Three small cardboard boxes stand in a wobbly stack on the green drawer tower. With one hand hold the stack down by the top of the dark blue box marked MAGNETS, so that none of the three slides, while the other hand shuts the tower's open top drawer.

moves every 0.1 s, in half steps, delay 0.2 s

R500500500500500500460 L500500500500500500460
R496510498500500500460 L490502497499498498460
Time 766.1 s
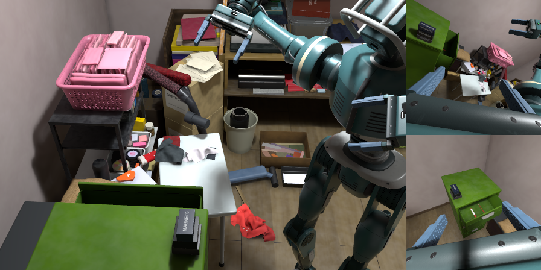C540 R506645508453552429412477541110e537662607 L587663448416540537523463590110e663696387

R491526492499500498460 L474508492497496500460
R482554486499498496460 L447514482494494499460
R471584481501496494460 L421522474492490496460
R467600479500496493460 L406528470489488496460
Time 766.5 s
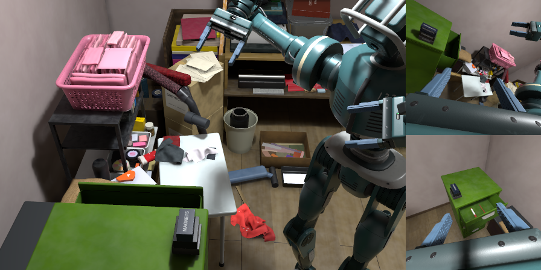C540 R504651507454552428412478541080e535666606 L581664446416541534520465592078e659696387

R467602479500498493460 L402530468490486497460
R470602483500498493460 L403530467490486497460
R471602481498498494460 L406532467488486497460
R470604483498498494460e507578490 L406534467488486497460
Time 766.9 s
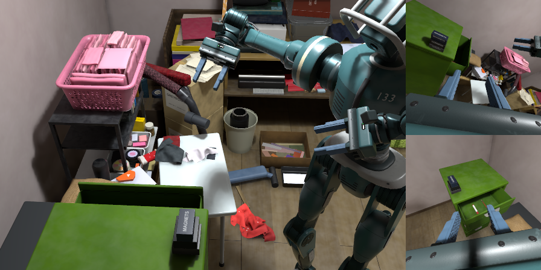C540 R497670503458554427410482539049e531680604 L562670440415546525512471595046e649696388

R471604484500498493464 L406534467490486497467
R471604484501498494500 L406534467490486497500
R471602484501496494500 L406534467489486498500
R471604484500496493500 L405536468489486498500
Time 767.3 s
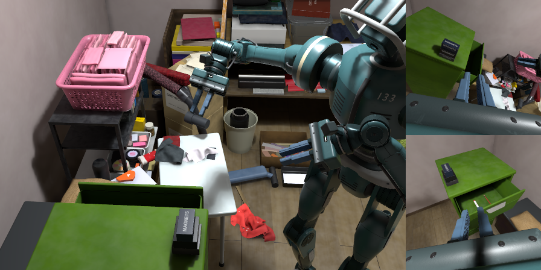C540 R490694499462556426408487538013e532698602 L541677433414550512501478598010e637696391

R473604483500498493500 L406538467490486497500
R474602482500498493500 L408538466490486497500
R473602480498498494500 L409538468488486497500
R472604479498498494500 L407540469488486497500
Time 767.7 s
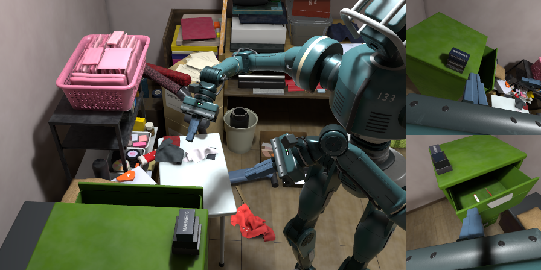C540 R484717495467558425407492536000e535708600 L521686427415553500491486599000e625697396

R472602476500498493500 L407542469490486497500
R473594470500498493500 L413542470490486497500
R476586468501498494500 L423540473492486499500
R481566471499498496500 L440534480492490499500
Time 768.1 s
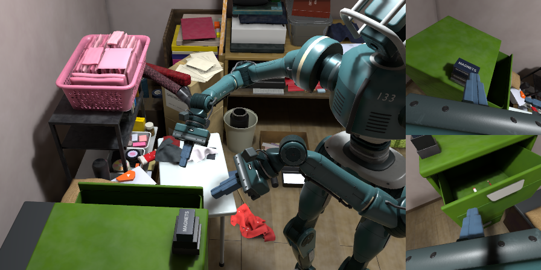C540 R477740490471559424406497534000e536718594 L500695420418555487481495598000e612695404

R489540478 L462522486494494499500
R495518486 L481510491
hold
hold
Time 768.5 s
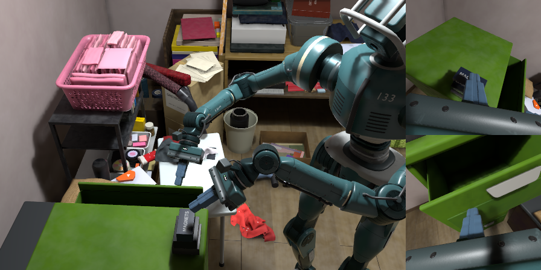C540 R474752484474559424405500532000e535725585 L489702416420555479474500597000e604694412

R500500500
R500500500 L500500500
L497502500
L492510499
L486520498
L483524497
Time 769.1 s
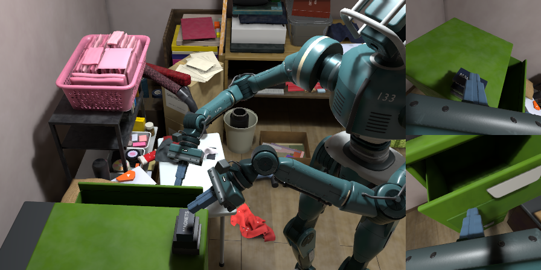C540 R474753484474559424405500533000e535726584 L489702416419555479474500597000e603694413

L486524498
L492520499
L496516498
L500512500
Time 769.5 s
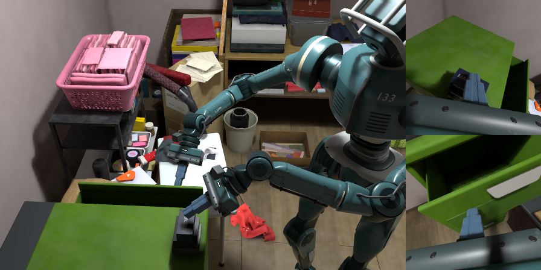C540 R474753484474559424405500533000e535726584 L485706415419555479474500597000e601695415

L500510500
L500508500
L500508500
hold
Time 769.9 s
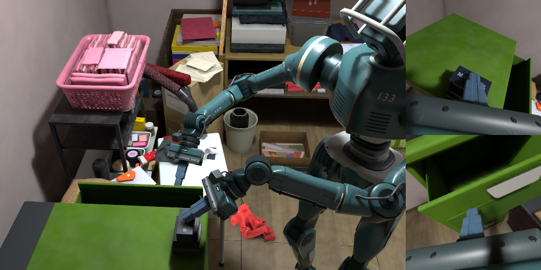C540 R474753484474559424405500533000e535726584 L485709415419555479474500597000e601696416

hold
L500510497
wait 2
R499500498
R499500488
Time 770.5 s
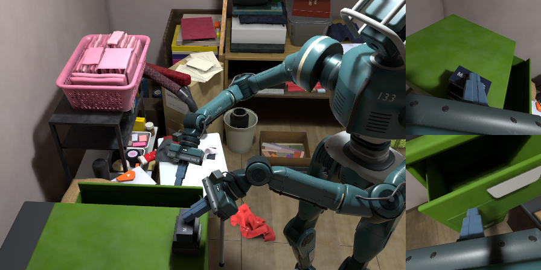C540 R474753484474559424405500533000e535726584 L485709415419554479475500597000e602697416

R498500477
R497502472
R497502470
R497502465
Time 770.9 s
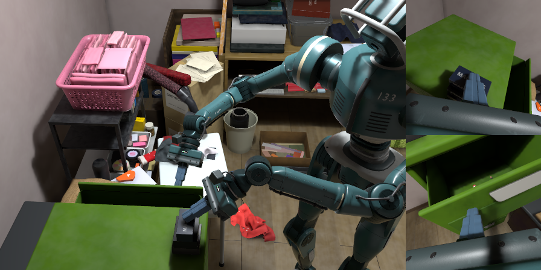C540 R474752480474559424405500533000e535727582 L485709415419554479475500597000e602697416

R496500458
R495500446
R495500439
R494500435 L499510498
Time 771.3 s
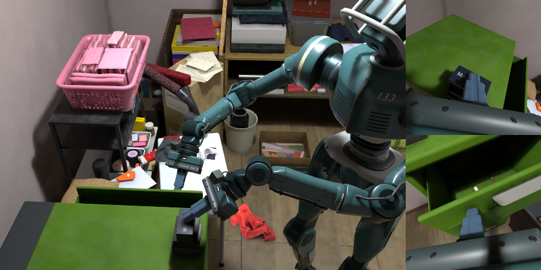C540 R473753473474559424405500533000e533729575 L485709415419554479474500597000e602697416

R495500436
R496500441
R496500448
R498500457
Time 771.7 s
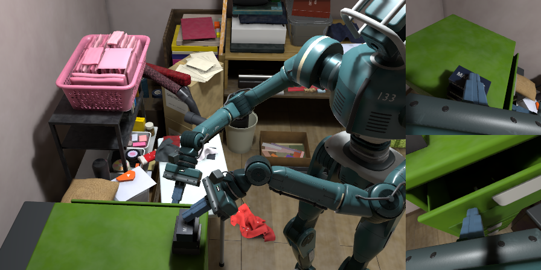C540 R472753459474560424405500533000e530731563 L485709415419554479474500597000e602697416

R497500465
R498500474
R497500482
R499500488
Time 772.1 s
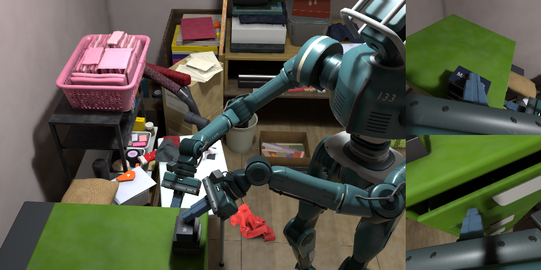C540 R471753450474560424405500533000e529731554 L485709415419554479474500597000e602697416

R498500491
R499500488
R499500488
R499500486
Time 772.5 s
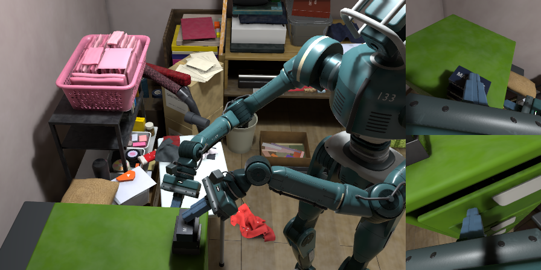C540 R471753449474560424405500532000e529731551 L485709415419554479474500597000e602697416

R498500484
R497500482 L499512496
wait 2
R501498494 L499500496
R503496508 L501486494
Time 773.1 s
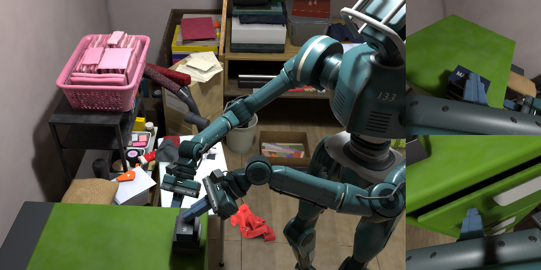C540 R471753449474560424405500532000e528731551 L485709416419554479474500597000e602697416

R511490534 L509458498
R517486560500500500540 L520436507500500500540
R519484570500500500540e513500568 L532434509500500500540
R520484567500500500540 L539442509500500500540
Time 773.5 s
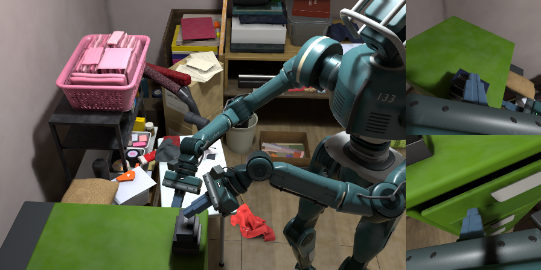C540 R473751453474559424405500533000e529731555 L486703415419555479474500597000e602694415

R520482565500500500540 L546450511500500500540
R519478563499500498540 L551454515500500500540
R518478559499500498540 L552462514500500500540
R518480551502500499540 L548470512499500498540
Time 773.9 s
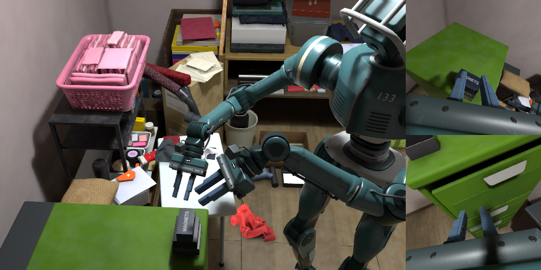C540 R477747468473559424406499533031e532730570 L495691418419555479474500597032e605690410

R516486535502498499540 L536480508499500498540
R508490521500498500540 L522490506500500500540
R502496509500500500540 L510496503502500499540
R500500503500500500539 L501500502502500499538
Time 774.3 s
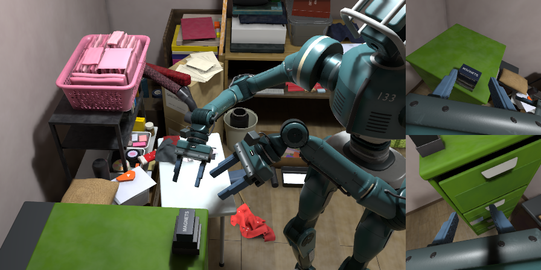C540 R481743478474559424405500532067e534726582 L505685420419555478474501597068e610689405

hold
hold
hold
hold
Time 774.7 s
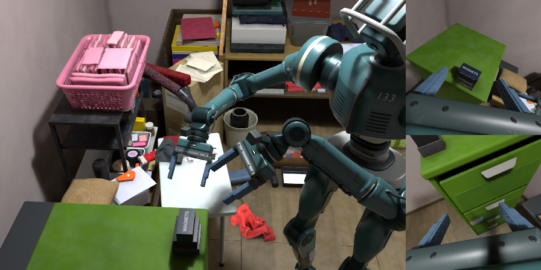C540 R481743478474559424405500532103e534725583 L505685421419555479474500597104e610689405

hold
hold
hold
hold
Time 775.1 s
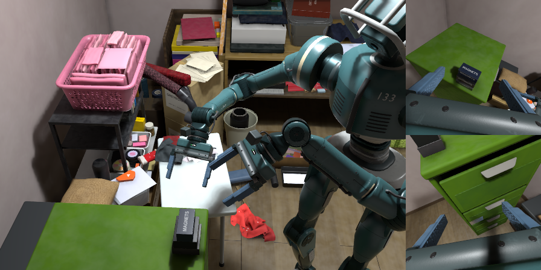C540 R481743478474559424405500532110e534725583 L505685421419555479474500597110e610689405

hold
hold
hold
hold
